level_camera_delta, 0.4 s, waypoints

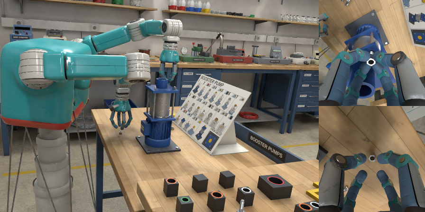R -146 455 1238, 0 100 0, -38 0 93, 28, tips 0 -21 123, 20 0 123, 0 21 123, -20 0 123. L 50 219 1195, 0 100 -1, 79 1 61, 8, tips 0 11 123, 12 0 122, 0 -10 123, -9 0 123. Base. Camera 498, 2 27 96, 100 -7 0

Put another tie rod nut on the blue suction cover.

R500500500500501500501t500500500i500500500m500499500r500500500 L500509500500500500492t501488493i483501490m503518489r514501492 B500500500
